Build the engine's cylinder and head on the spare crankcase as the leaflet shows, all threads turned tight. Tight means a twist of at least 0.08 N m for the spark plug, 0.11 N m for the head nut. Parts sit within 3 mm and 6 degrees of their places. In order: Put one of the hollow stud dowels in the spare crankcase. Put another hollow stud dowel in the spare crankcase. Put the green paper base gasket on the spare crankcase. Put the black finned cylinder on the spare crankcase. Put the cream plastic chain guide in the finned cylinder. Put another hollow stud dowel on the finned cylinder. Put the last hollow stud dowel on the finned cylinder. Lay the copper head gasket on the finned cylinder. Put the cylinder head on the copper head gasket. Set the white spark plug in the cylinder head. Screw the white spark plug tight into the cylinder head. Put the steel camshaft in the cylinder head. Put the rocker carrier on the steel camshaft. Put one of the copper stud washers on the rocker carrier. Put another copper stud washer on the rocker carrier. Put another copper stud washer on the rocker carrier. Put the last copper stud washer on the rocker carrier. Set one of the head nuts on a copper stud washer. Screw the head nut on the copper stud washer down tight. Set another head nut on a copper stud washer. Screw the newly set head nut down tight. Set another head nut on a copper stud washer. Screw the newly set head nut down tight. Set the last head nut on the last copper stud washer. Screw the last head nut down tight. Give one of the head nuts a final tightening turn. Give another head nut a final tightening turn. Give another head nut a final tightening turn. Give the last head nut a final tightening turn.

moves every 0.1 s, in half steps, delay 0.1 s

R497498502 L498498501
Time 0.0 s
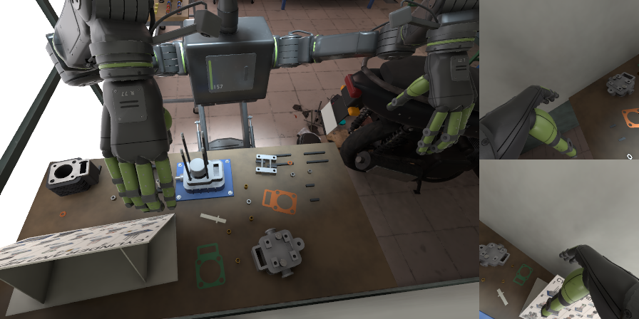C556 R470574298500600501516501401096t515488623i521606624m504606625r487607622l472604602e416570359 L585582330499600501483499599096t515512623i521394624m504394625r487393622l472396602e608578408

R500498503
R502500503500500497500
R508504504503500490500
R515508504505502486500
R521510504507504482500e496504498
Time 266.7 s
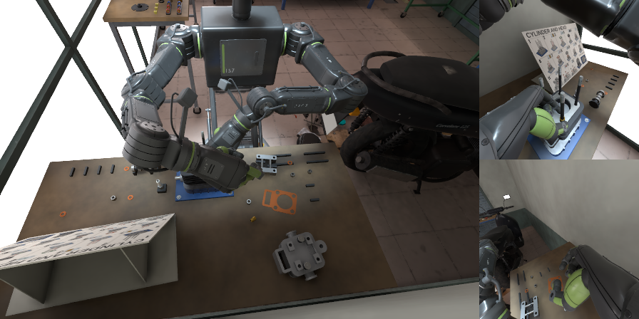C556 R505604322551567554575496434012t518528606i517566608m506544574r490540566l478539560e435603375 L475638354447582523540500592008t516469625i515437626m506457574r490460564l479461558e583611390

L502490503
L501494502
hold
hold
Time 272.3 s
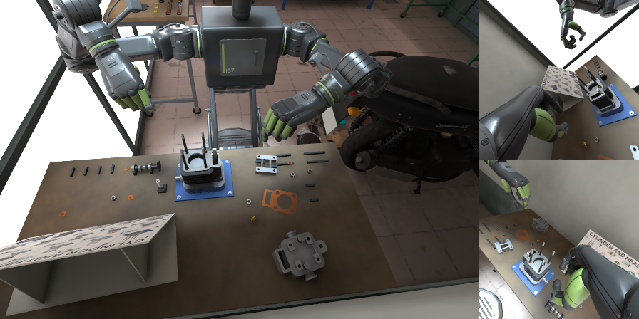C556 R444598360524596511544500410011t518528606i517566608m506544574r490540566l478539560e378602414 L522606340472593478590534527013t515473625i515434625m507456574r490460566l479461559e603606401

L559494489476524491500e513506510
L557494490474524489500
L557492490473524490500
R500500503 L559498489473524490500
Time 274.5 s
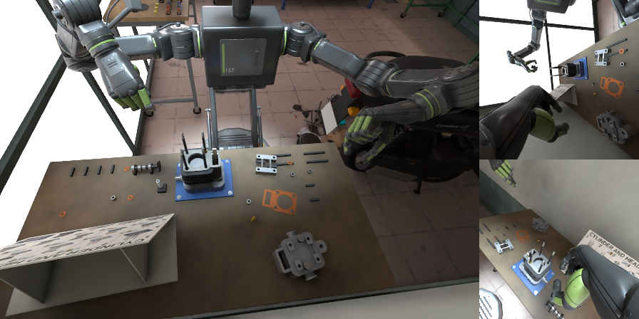C556 R444598360524596511544500410011t518528606i517566608m506544574r490540566l478539560e378601414 L567602327462567437586501449013t515473625i515434625m507456574r490460566l479461559e607606404

hold
hold
B500500496
B500500484
B500500467
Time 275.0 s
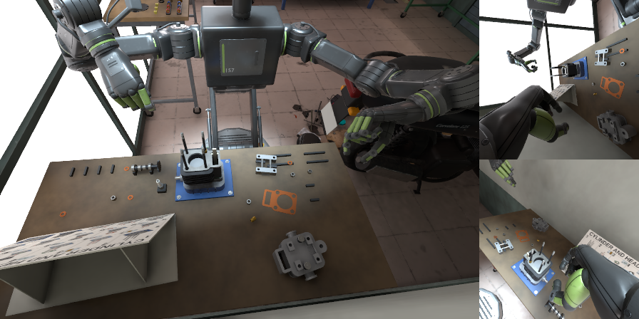C556 R443598361524596511544500410011t518528606i517566608m506544574r490540566l478539560e378601415 L566602326461567437586501448013t515473625i515434625m507456574r490460566l479461559e606606403

B500500451
B499500440
B499499434
B500499435
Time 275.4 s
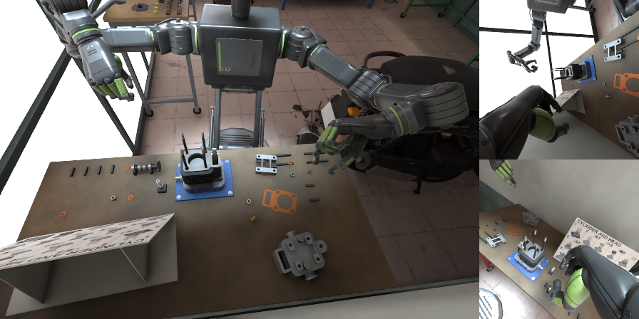C556 R427598371525596508529500404011t518528606i517566608m506544574r490540566l478539560e372601432 L544602318452567444577501436013t515473625i515434625m507456574r490460566l479461559e597606390

B500500439
B499500450
B499500464
B500500481
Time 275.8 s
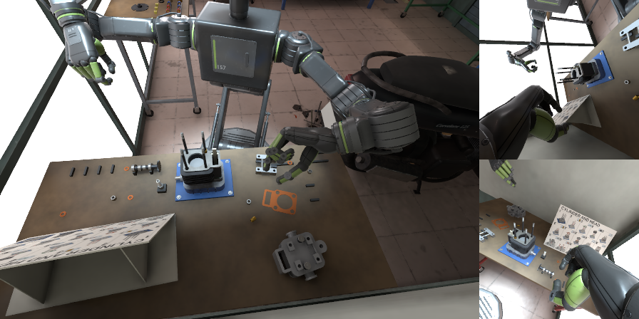C556 R411598385526596503513500401011t518528606i517566608m506544574r490540566l478539560e367601456 L517602313443567453565501424013t515473625i515434625m507456574r490460566l479461559e580606374

hold
hold
hold
hold
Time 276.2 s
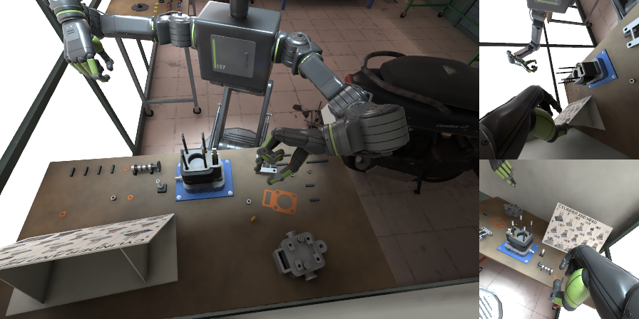C556 R410598386526596502511500401011t518528606i517566608m506544574r490540566l478539560e367601460 L514602313442567454563501422013t515473625i515434625m507456574r490460566l479461559e577606371

hold
L501516502
R501498502 L501538502
L503560500
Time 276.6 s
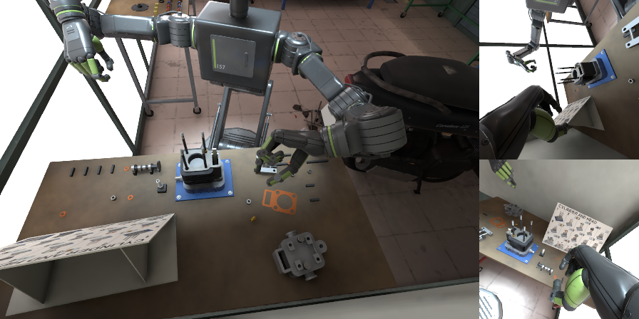C556 R410598387526596502511500401011t518528606i517566608m506544574r490540566l478539560e367601460 L514605313442567454563501422013t515473625i515434625m507456574r490460566l479461559e578607371

L503576500
L503588500
L503592500
L504594502e520548517
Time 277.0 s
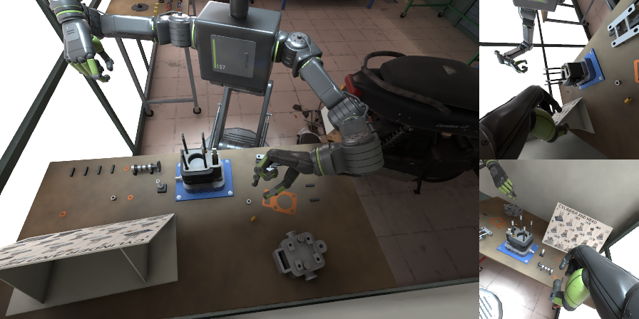C556 R410598386526596502511500401011t518528606i517566608m506544574r490540566l478539560e367601460 L514622313442567453563501423013t515473625i515434625m507456574r490460566l479461559e582618373

L501594502e516542515
L501592502
L503592500
L503590500
